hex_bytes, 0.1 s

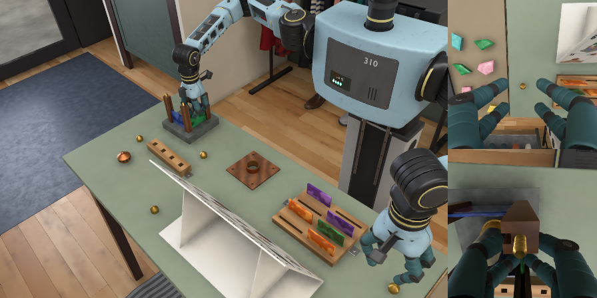R -173 808 1083, 0 100 0, 71 0 -71, 0, tips 19 -8 130, 19 7 131, -19 7 130, -19 -8 130. L 240 644 370, 0 100 0, -67 0 74, 34, tips 19 25 131, 19 -25 131, -19 -25 131, -19 25 131. Base. Camera 895, -6 67 74, 100 10 0

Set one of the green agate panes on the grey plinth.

800800800800800800FFF800800800800800800800800800800800800800800800800800800B26800800800800800800800800800800800800800800800
